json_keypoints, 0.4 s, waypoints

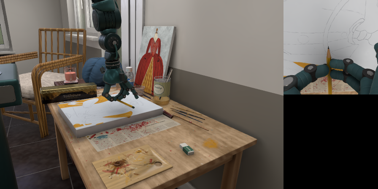R 504 -13 89, 10 1 -99, 98 15 10, 1, tips 0 -13 128, 35 83 143, 12 6 131, -12 6 131, -35 82 143. Camera 157 -775 388, 50 81 -31, 85 -52 1
{"arm": {"points": [491.1, -13.6, 208.7, 493.4, -14.2, 88.3, 513.6, -11.1, 90.4], "thumb": [0.0, -12.7, 128.4], "index": [34.5, 82.6, 143.1], "middle": [11.5, 6.0, 130.9], "ring": [-11.5, 6.1, 130.8], "little": [-34.5, 82.4, 143.2]}}

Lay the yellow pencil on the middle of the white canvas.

{"arm": {"points": [472.5, 86.7, 187.4, 476.8, 88.1, 67.1, 495.8, 93.8, 69.5], "thumb": [0.0, -9.2, 126.6], "index": [34.5, 82.7, 143.1], "middle": [11.5, 2.4, 128.9], "ring": [-11.5, 3.5, 129.5], "little": [-34.5, 81.9, 143.6]}}
